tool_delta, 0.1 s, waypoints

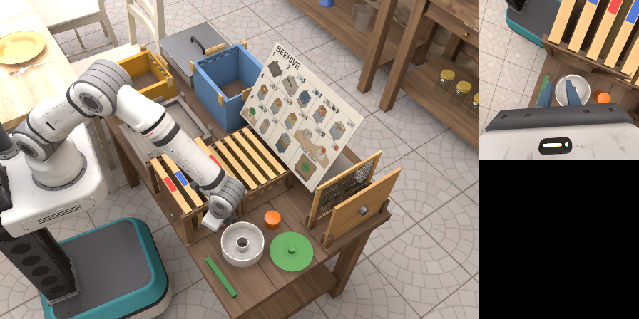R -77 1104 627, -20 96 19, 50 -7 86, 26. Base. Camera 1288, 0 79 61, 100 0 0

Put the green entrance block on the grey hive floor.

R455452557495507534500 B501500500
